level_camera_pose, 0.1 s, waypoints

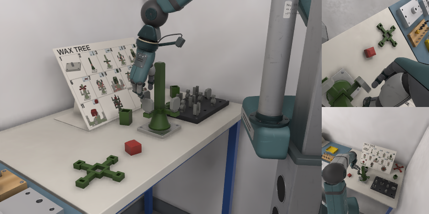R -44 267 893, 11 82 56, -54 53 -65, 13, tips 15 27 125, 15 67 125, 7 43 73. Base. Camera 1220, 0 34 94, 100 -1 0
R489567473511582556446553435013t500500500i500500500m500500500 B500500500

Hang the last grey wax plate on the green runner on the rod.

R485564482516583554437551441008t500503500i500498499m500500501 B500500499
